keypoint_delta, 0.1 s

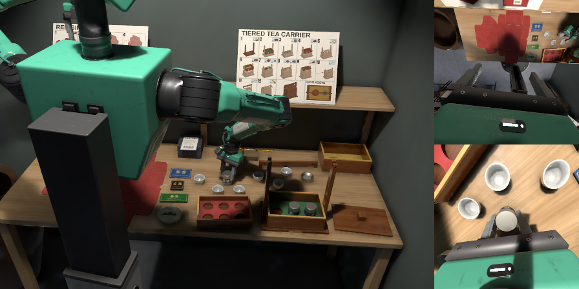R 57 1043 1334, -12 98 -18, -83 0 55, 43. L -457 411 1308, 0 100 0, 97 0 -22, 110. Base. Camera 1868, 1 55 84, 100 -1 0

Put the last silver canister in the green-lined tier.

R523465485488500503504500498 L500500500 B500500500
